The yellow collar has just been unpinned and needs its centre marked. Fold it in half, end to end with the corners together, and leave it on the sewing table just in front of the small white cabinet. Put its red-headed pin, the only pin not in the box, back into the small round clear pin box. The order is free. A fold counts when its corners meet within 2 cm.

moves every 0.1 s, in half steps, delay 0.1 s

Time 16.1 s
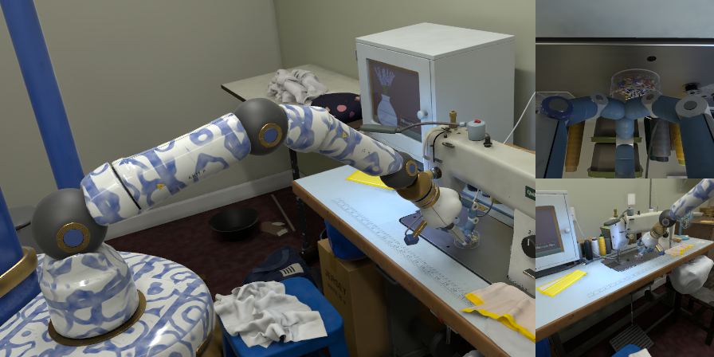C523 R590668532560577523504468595000t500493633i507503633m494504634e491578484

R479480494501504502500t500494500i506504500m494504500
R471480493507514507500t500493500i506504500m493504500
R467484493516524513500m494503499
R465488494518528517500
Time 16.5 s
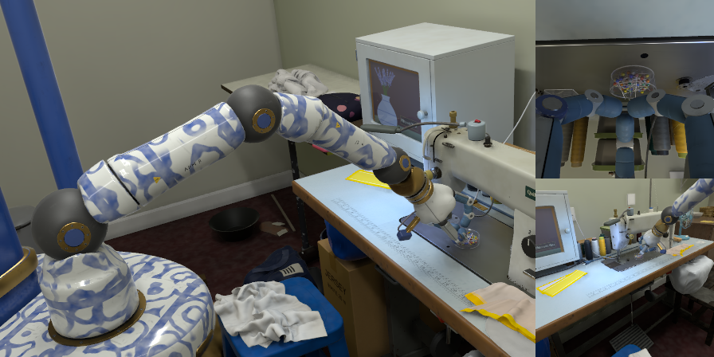C523 R586665530559578522510466594010t500487633i511506633m489507633e489572485

R462488494518530517500
R462488494517530515500
R467490493515528516500
R481494496509516511500
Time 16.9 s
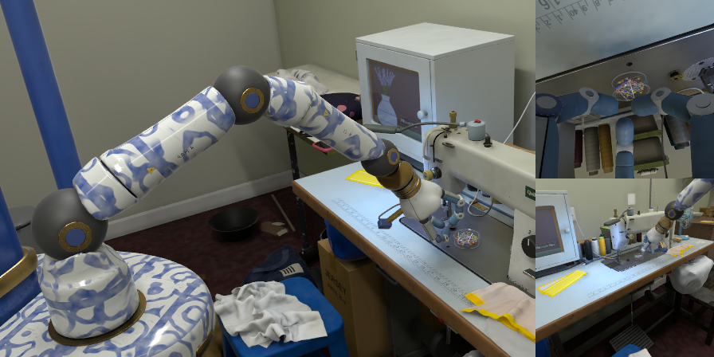C523 R577662529555581521534456583016t500484633i514508633m486508633e485564486

hold
hold
R500500500500500500500
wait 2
R500498500
